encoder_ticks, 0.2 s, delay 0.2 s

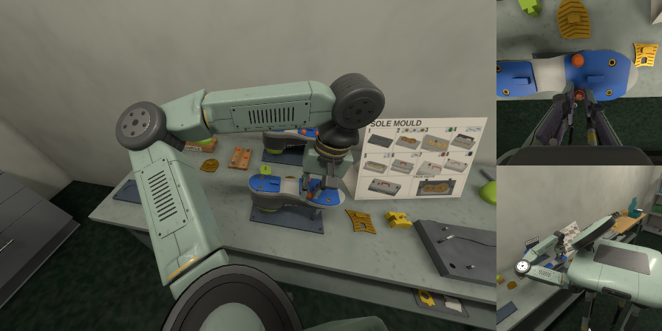R joints -24 108 63 127 59 99 95, 457 -231 990, 0 1 -100, -42 -91 -1, 17. Torso joints 618. Base. Head -12 45. Camera 236 -17 1350, 69 -15 -71, -21 -98 0
1774,3274,2768,3495,2725,3179,3131,17,618,0,0,2048,1912,2559

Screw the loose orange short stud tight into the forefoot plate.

1783,3258,2761,3494,2732,3196,3568,32,619,0,0,2048,1911,2559
